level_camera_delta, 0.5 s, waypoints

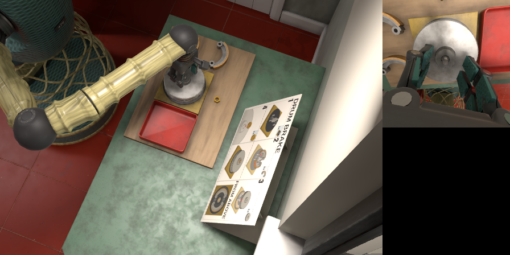R -11 1630 771, 0 100 0, -68 0 -73, 55. Camera 1766, 1 94 34, 100 -1 0

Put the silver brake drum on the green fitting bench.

R501528501500500500500
